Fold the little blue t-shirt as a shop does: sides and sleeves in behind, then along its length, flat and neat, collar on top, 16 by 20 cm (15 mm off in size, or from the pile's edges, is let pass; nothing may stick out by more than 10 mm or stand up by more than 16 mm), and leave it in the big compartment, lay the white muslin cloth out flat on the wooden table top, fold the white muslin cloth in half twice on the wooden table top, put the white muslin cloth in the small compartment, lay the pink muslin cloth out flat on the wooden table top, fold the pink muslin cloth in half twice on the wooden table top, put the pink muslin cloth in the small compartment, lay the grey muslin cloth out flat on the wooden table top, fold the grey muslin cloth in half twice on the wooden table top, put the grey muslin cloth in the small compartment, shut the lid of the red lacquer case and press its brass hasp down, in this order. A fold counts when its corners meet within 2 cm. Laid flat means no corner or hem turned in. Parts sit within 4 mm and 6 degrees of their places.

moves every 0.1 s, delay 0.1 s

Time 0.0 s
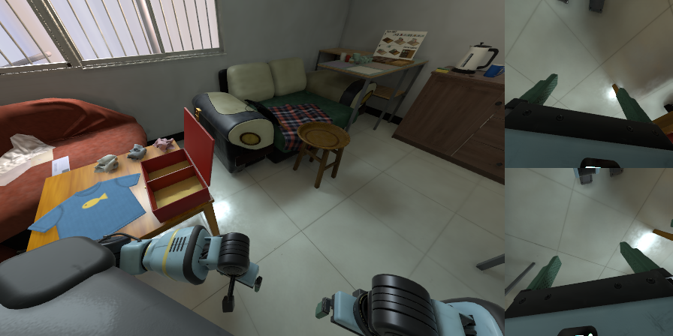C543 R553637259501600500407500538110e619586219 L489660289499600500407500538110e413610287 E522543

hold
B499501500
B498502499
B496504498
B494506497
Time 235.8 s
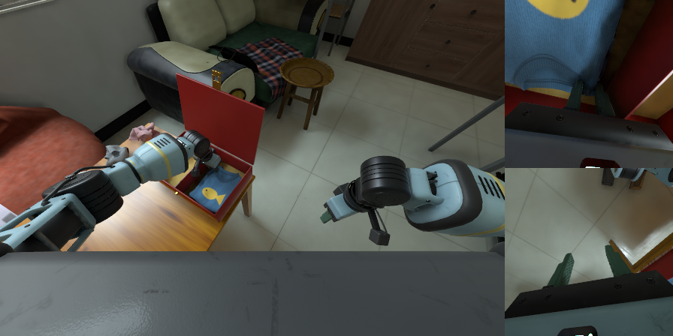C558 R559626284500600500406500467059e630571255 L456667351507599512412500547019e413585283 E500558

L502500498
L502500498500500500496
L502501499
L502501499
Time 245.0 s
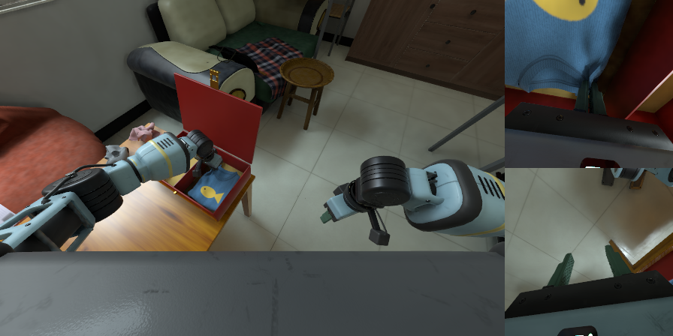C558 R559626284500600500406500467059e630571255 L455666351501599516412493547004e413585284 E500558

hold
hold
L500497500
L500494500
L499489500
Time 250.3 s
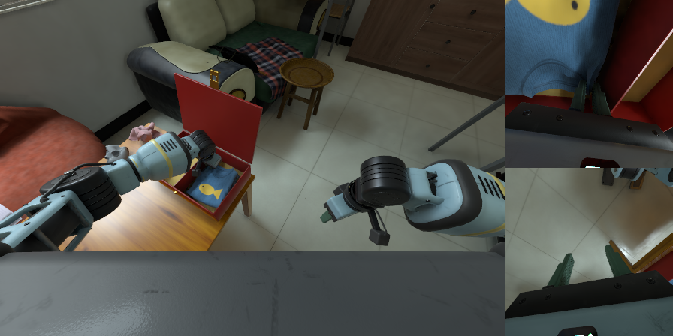C558 R559626284500600500406500467059e630571255 L450662354488597523414478545013e412583284 E500558

L503479495e490489502
L503475495e489489502
L504473494
L503473493499500500503
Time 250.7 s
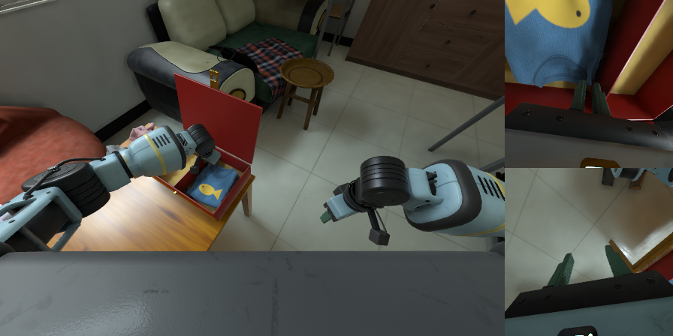C558 R559626284500600500406500467059e630571255 L452652352488597523414478545013e407578285 E500558

L501479494498504500500
L499488495496509500506
L498492496494514500500
L498493496494516500505
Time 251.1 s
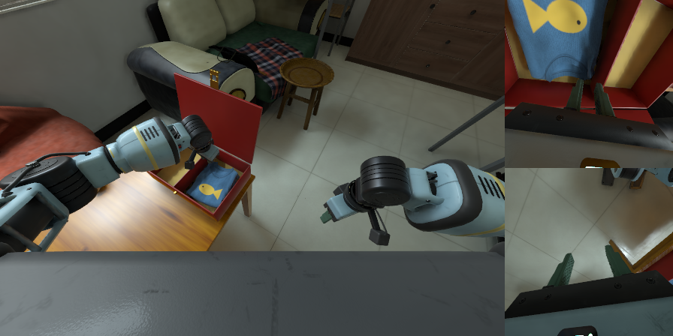C558 R559626284500600500406500467059e630571255 L452644349490597520418480554022e403575285 E500558

L497493496493517499500
L497494496493517499505
L497494496493516500500
L497495495493516500506
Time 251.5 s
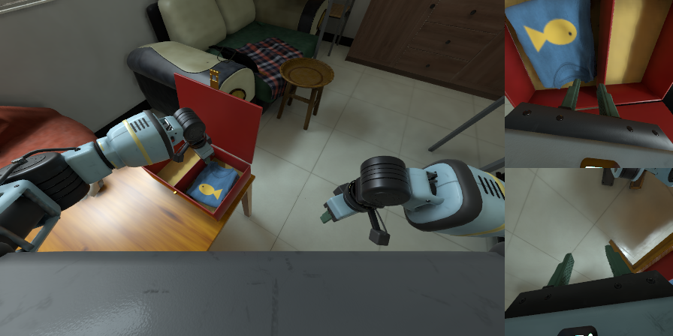C558 R559626284500600500406500467059e630571255 L451641347495599512435488575032e402572286 E500558

L496496495493517500500
L495497495493517500505
L496497495493517500500
L496497495493516500505e501493503
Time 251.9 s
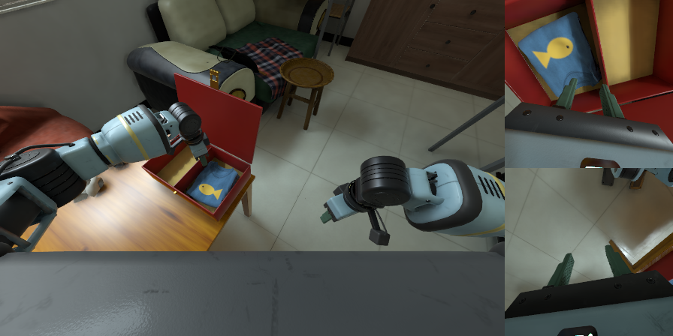C558 R559626284500600500406500467059e630571255 L449639345497600502456497590043e401571286 E500558

L496498495494516500500e501493503
L495499496494515500500
L496500497495511500500
L498500497497508500500
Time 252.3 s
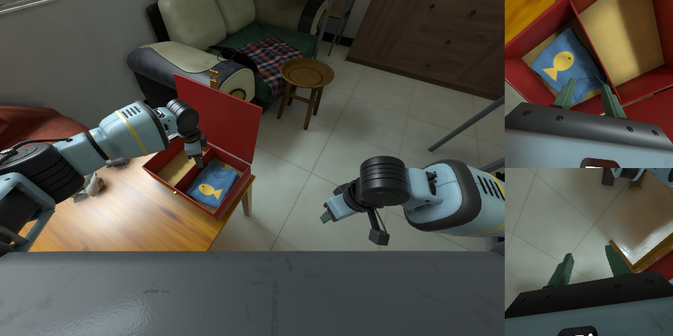C558 R559626284500600500406500467059e630571255 L448639343497600494478506597048e402569287 E500558

hold
L499500500499501500503
hold
hold
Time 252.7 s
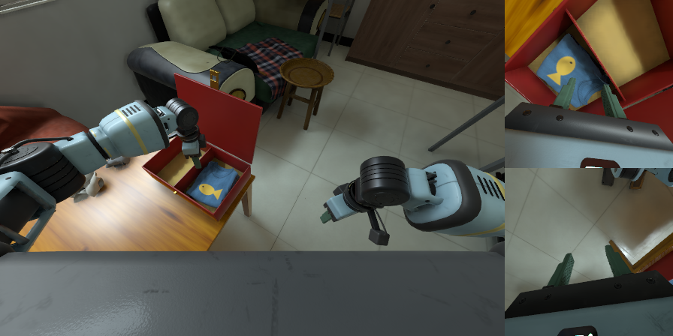C558 R559626284500600500406500467059e630571255 L447639343497600491483508598051e403569288 E500558

hold
hold
L501500500501497500496
L502500501502493500490
L503501502503489500500
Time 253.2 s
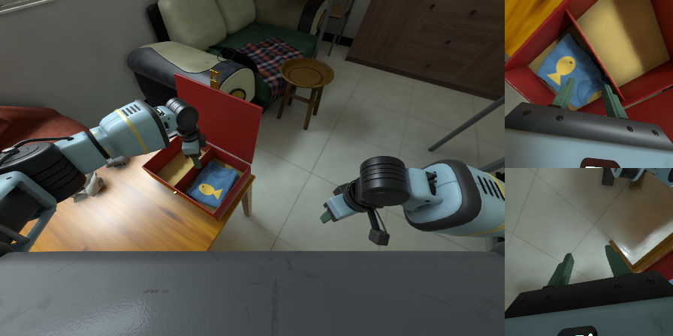C558 R559626284500600500406500467059e630571255 L447639343497600492480507598051e402569287 E500558

L503501503504485500483
L503502503505483500500
L504502504505483500476
L504503504505482500500
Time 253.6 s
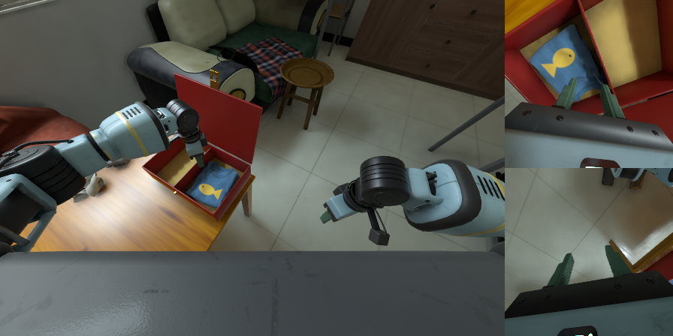C558 R559626284500600500406500467059e630571255 L449639344498600498458501591030e402570286 E500558

L504504504505482499494
L503505504505482499500
L503506505505482500493e501502500
L504507504505482500500
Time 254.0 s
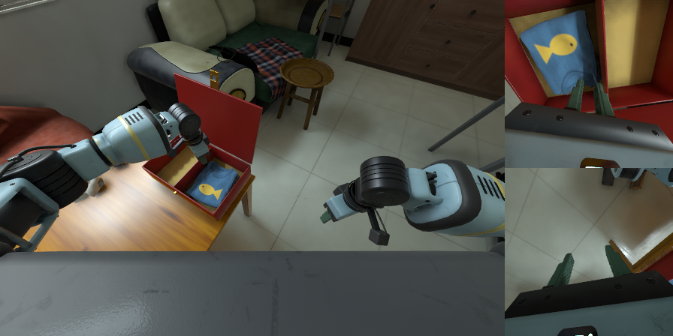C558 R559626284500600500406500467059e630571255 L450641346498600505435495576015e402572286 E500558

L503506505505483500494
L503507505505483500500
L503509505505482500494
L503509505505482500500
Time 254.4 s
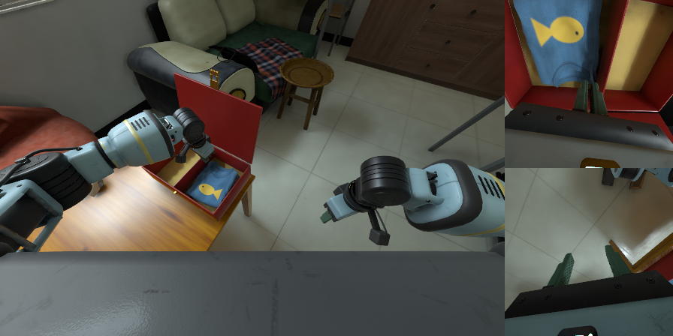C558 R559626284500600500406500467059e630571255 L452644348495599512417490555000e404575285 E500558

L503510505504483500500
L502516506503490500500
L502522507501497500500
L500527507
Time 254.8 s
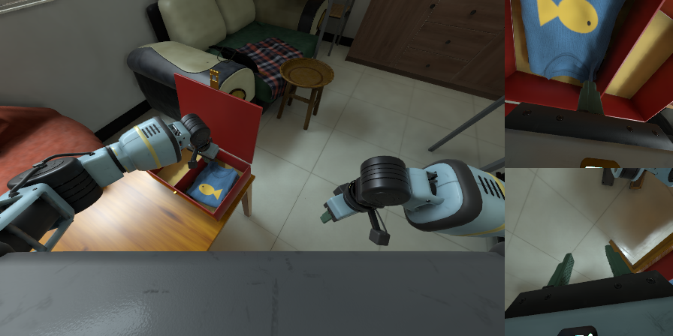C558 R559626284500600500406501467059e630571255 L453650351493598516408487537000e408579285 E500558

L499528507
L498522505
L498516502
L497512501
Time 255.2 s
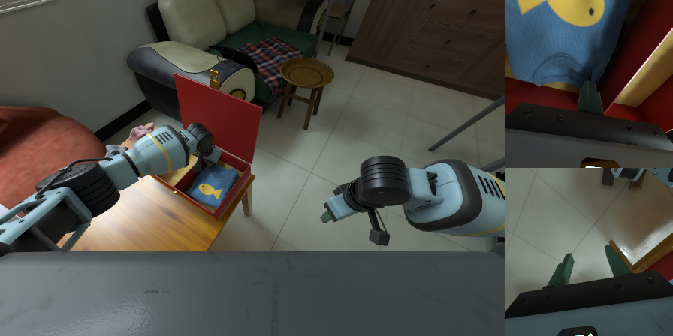C558 R559626284501600500406501467059e630571255 L452661353492599515408487537000e414583285 E500558

L496510502
L495509503
L495508502
L496507501
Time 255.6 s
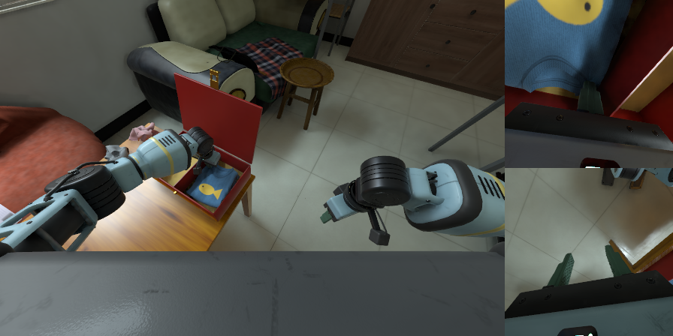C558 R559626284500600500406500467059e630571255 L450666354493599515408487537000e415584285 E500558

L497506502
L498504502
L498503501
L498503500
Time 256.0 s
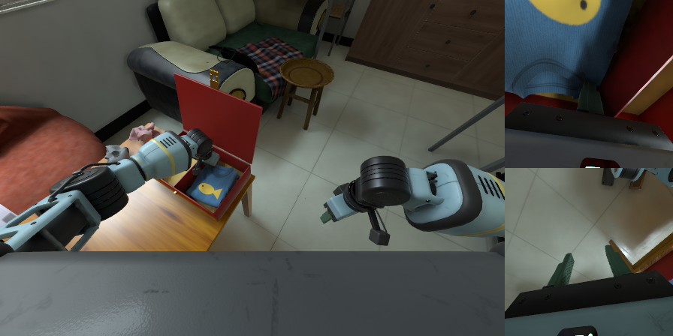C558 R559626284500600500406500467059e630571255 L449667355493599515408487538000e416584285 E500558

hold
hold
Le499497501
L498501500
L499498500
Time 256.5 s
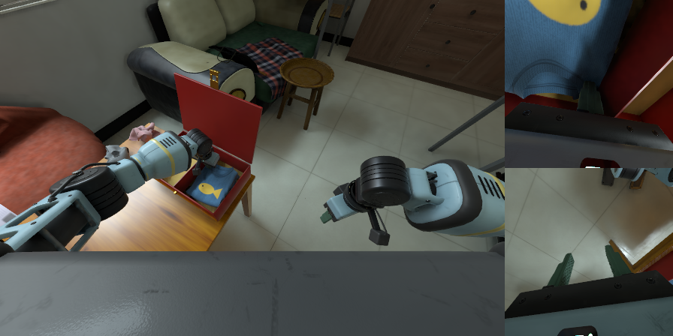C558 R559626284500600500406500467059e630571255 L449667355493599516408487538000e416584285 E500558

L499495499
L500491499
L502486498500500499500
L505479495500500496500
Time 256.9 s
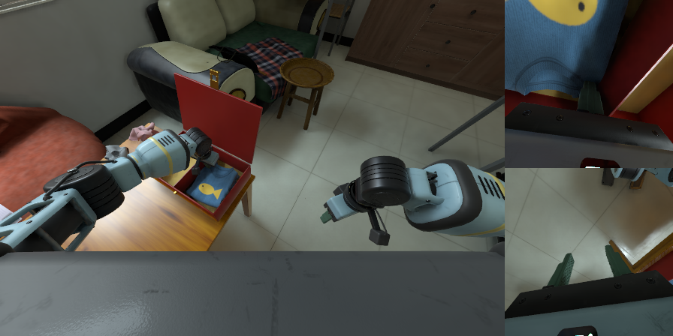C558 R559626284500600500406500467059e630571255 L450664354493599516408487538000e413582285 E500558

L509473492499500495500
L513473490498500494500
L516476489498500494500
L517482489498501494500
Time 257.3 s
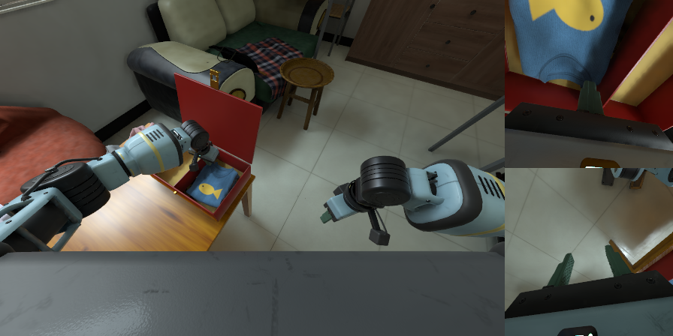C558 R559626284500600500406500467059e630571255 L454653350501599514407495538000e406580284 E500558

L517487489498501495500
L519490488498500495500
L520491489498500495500e500498501
L521492488498501495500
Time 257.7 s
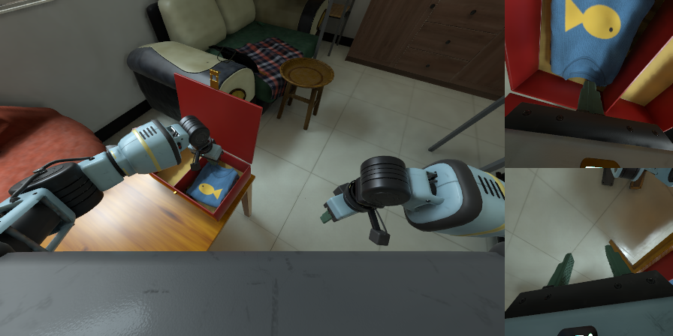C558 R559626284500600500406500467059e630571255 L462647345509599512408504538000e405579284 E500558

L523493488498501494500
L525495487498500494500
L526495486498500495500
L525496487498501495500
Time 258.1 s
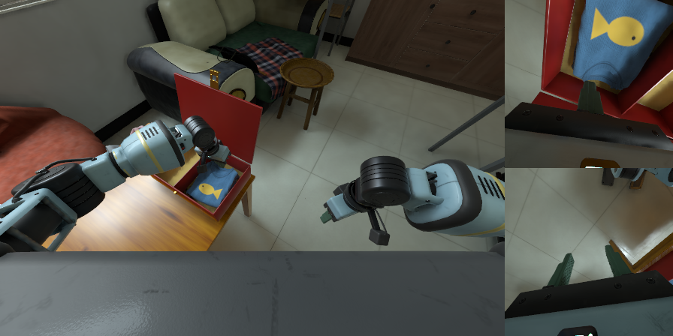C558 R559626284500600500406500467059e630571255 L472645340517598509409512538000e407581284 E500558

L524497488498500495500
L520499490498500496500
L514500493
L507500497500500499500
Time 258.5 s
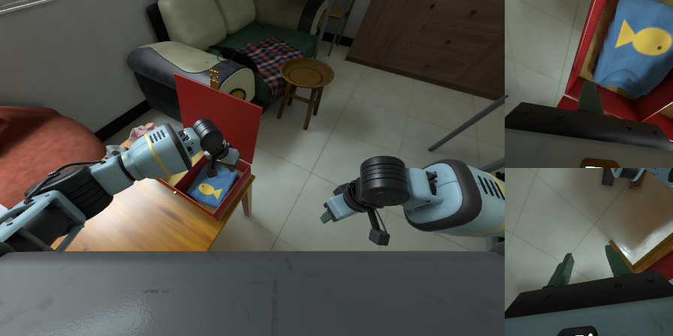C558 R559626284500600500406500467059e630571255 L482644335523597506410519538000e410583284 E500558

hold
hold
L500503501500502499500
L500506503500503499500
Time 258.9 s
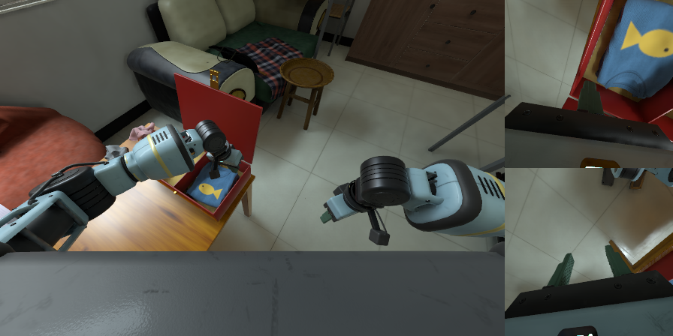C558 R559626284500600500406500467059e630571255 L483644335524597506410519539000e410583283 E500558

L501510504499505498500
L501513504499507498500
L501516505500508498500
L502518504500507498500
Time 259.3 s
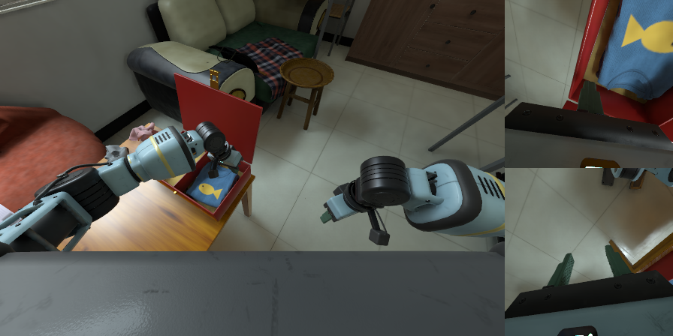C558 R559626284500600500406500467059e630571255 L483649336527596503414522546000e413585283 E500558

L504521502499504498500e510504500
L505522502
L506522502
L506522500
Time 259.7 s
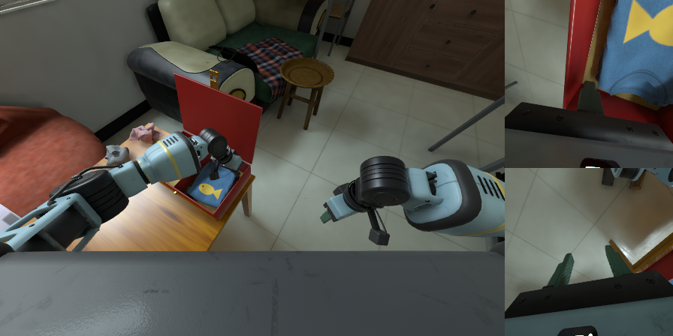C558 R559626284501600500406501467059e630571255 L485658338529596501417525551000e418587283 E500558

L505519500
L504516501
L503512501
L502510500
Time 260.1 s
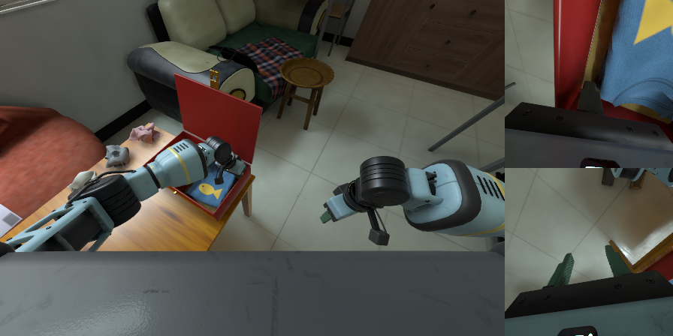C558 R559626284501600500406500467059e630571255 L487666338529596501417525550000e423590282 E500558

L502507500
L501505501
hold
L500501500
